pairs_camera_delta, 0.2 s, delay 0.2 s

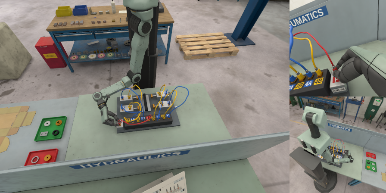R -208 205 1051, 79 53 31, -22 72 -66, 0, tips 23 46 147, 22 73 150, 9 54 76, -13 52 67. Base. Camera 1033, -1 -62 -79

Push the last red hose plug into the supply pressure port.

position x=-8 y=-7 z=-4 rotation rx=+0.0 ry=+0.0 rz=-0.1 grip=+1 thumb thumb_x=+0 thumb_y=-2 thumb_z=+0 index index_x=+0 index_y=+2 index_z=-1 middle middle_x=+0 middle_y=+0 middle_z=+0 ring ring_x=+0 ring_y=+0 ring_z=+0 | base forward=+0 left=+0 turn_left=+0.0
